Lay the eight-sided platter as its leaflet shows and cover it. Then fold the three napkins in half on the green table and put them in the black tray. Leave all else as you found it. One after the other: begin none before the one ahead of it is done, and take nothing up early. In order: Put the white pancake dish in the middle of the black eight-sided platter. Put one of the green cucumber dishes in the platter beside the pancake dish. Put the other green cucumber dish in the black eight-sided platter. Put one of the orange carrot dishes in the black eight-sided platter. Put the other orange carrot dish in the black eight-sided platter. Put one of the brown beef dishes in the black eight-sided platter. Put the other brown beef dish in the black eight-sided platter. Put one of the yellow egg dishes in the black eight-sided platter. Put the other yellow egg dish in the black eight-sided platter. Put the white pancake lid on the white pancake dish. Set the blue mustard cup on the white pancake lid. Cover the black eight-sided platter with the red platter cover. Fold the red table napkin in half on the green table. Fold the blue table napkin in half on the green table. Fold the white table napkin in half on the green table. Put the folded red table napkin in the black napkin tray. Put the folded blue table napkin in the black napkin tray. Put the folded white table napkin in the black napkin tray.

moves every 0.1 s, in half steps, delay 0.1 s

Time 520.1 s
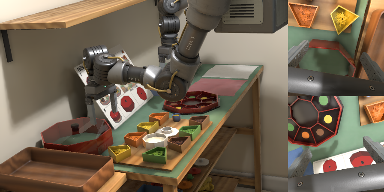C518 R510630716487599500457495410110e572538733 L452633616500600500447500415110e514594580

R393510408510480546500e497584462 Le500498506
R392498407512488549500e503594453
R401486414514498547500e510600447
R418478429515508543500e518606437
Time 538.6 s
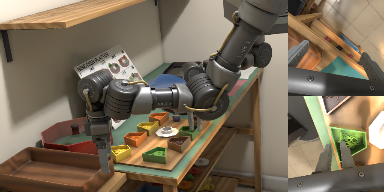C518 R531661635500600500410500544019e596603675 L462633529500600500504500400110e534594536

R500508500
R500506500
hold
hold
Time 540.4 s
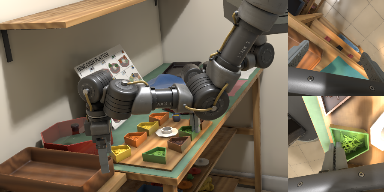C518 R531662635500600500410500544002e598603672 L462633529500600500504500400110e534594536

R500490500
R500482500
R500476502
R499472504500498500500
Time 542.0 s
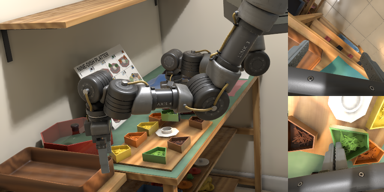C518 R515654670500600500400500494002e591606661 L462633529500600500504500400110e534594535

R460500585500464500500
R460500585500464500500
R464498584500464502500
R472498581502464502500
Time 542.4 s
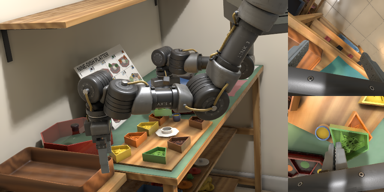C518 R507654687500600499405500470002e578607660 L462633529500600500504500400110e534594535

R488498581502464502500
R510498579502466500500
R528500577500466500500
R539500575500464500500
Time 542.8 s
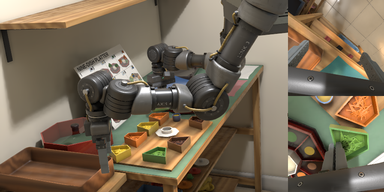C518 R503654701500600500414499449002e569607663 L462633529500600500504500400110e534594535

R545500574502464500500
R550498576502464500500
R550498578502464500500
R547498574500466500500
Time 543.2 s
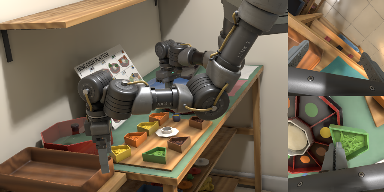C518 R513654719500600500432500427002e568606665 L462633529500600500504500400110e534594535

R550500576500466500500
R550500578502464500500
R550500576502464500500
R550498576502464500500
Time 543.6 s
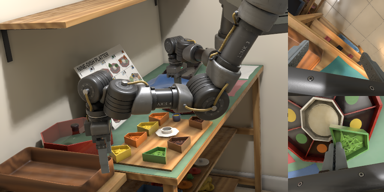C518 R523655734499600500452499412002e565606670 L462633529500600500504500400110e534594535

R547498574500466500500
R547498572500466500500
R542502565500470500500
R534506552502476500500
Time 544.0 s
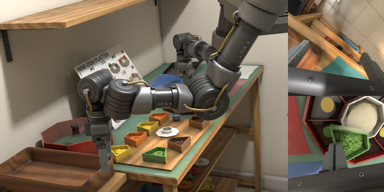C518 R531655748499600500472499404002e564603679 L462633529500600500504500400110e534594535

R523510535502484500500
R515512518500490500500
R507514507500496500500
R502510502
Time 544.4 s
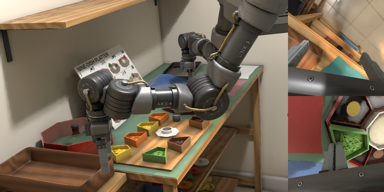C518 R538657758499600500488500401002e564601685 L462633529500600500504500400110e534594535

R500506500
hold
hold
hold
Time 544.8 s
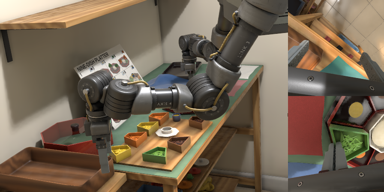C518 R538658758499600500489500401002e565601685 L462633529500600500504500400110e534594535

hold
R498500498
R498502498
R498506498
R498508498
R498508500
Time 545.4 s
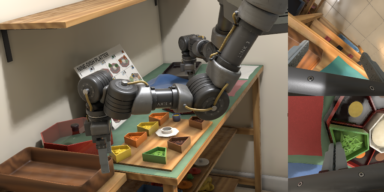C518 R538659758499600500489500401002e565601685 L462633529500600500504500400110e534594535

R500510500
R502510500
R500510498
R500508500
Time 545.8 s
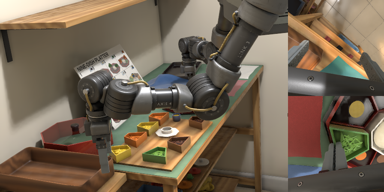C518 R538661758499600500489500401002e565601685 L462633529500600500504500400110e534594535

R500508500
R500506500
R500506500
hold
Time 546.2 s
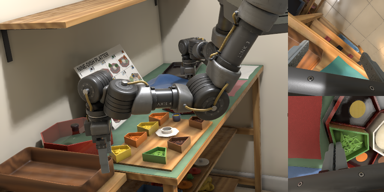C518 R538663758500600500488500401002e565601685 L462633529500600500504500400110e534594535

R500500500
hold
hold
hold
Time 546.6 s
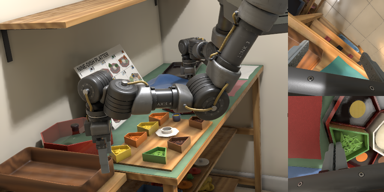C518 R538663758500600500488500401002e565601686 L462633529500600500504500400110e534594535

hold
hold
R500500500500500500517
hold
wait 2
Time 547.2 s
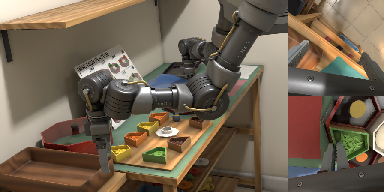C518 R538663758500600500488500401013e565601686 L462633529500600500504500400110e534594535

hold
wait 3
R500496498
R500490498
R499482496
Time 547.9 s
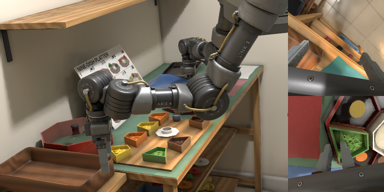C518 R538662758499600500489500401019e565601685 L462633529500600500504500400110e534594535

R498476488
R492476471500502500500
R486480449500504500500
R481488424500504500500
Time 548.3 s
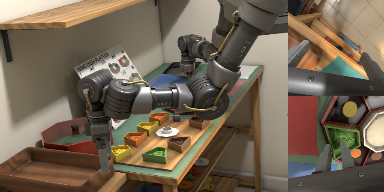C518 R536658754499600500488500401019e565602682 L462633529500600500504500400110e534594535

R476496405500506500500
R472500393500506500500
R472500395500506500500
R472500395498506500500
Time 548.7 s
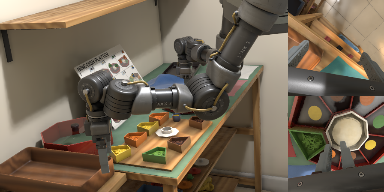C518 R531657735500600501484501401019e567606668 L462633529500600500504500400110e534594535

R470500393498508500500
R470500393498508500500
R472502395500506500500
R472502393500506500500
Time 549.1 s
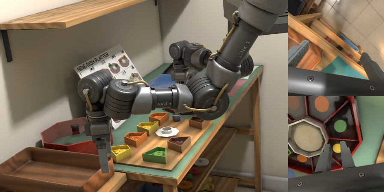C518 R525657713500600500479500402019e574607654 L462633529500600500504500400110e534594535

R472500393498506500500
R472500393498506500500
R470500395498506500500
R470502395500506500500
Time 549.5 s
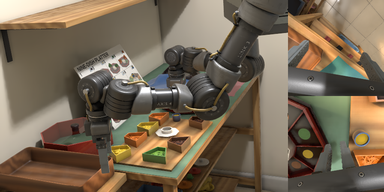C518 R520657694500600500475500403019e583607647 L462633529500600500504500400110e534594535

R470500393500506502500
R472500395498506500500
R470500395498506500500
R470500395498506500500
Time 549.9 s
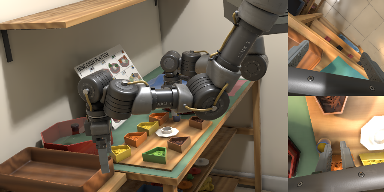C518 R514657669500600500470500405019e589607648 L462633529500600500504500400110e534594535

R470500395500506500500
R470500395500506500500
R470502395498506500500
R468502396498506500500
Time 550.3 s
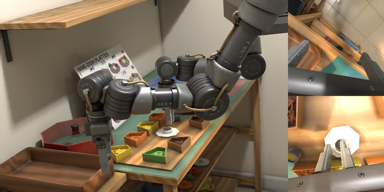C518 R508657647500600501466501406019e586607653 L462633529500600500504500400110e534594535

R468500396498506500500
R469500397500506500500
R470500395500506500500
R470500395500506500500
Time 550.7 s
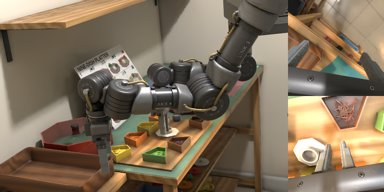C518 R502657625500600500462500408019e576608653 L462633529500600500504500400110e534594535

R470500395498508500500
R470500395498508500500
R471498397498506500500
R474500407500504500500
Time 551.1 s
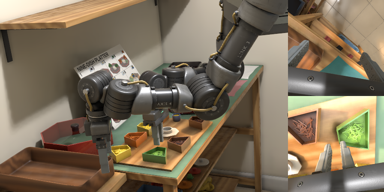C518 R496657604500600500457500410019e564606646 L462633529500600500504500400110e534594535

R479500424500504500500
R486502449
R492500471498502502500
hold
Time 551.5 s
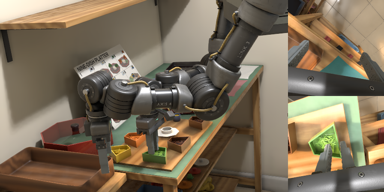C518 R492657590500600501455501411019e554604638 L462633529500600500504500400110e534594535

R500500498
hold
R500500500
hold
R500500500
